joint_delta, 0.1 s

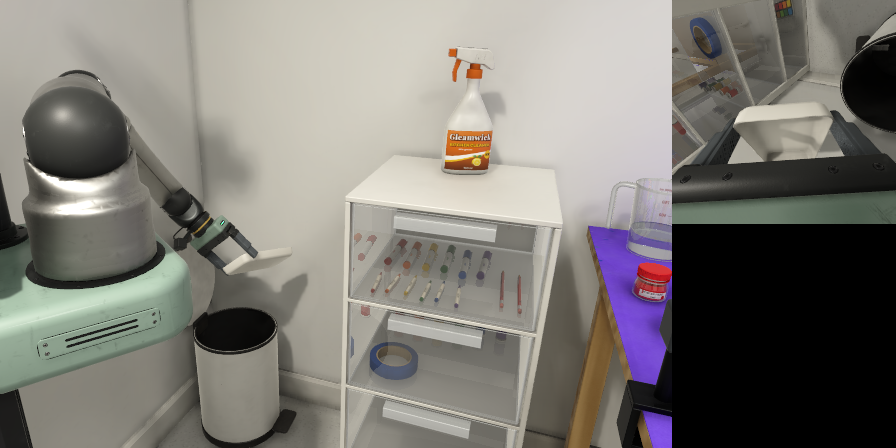R joints -82 85 -32 72 -13 39 51, 432 436 621, 56 -37 -74, -37 69 -62, 99. Torso joints 503. Base. Camera -61 -666 1172, 55 76 -35, 81 -58 1

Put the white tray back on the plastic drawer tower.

R512433498531526532516489 B500500500
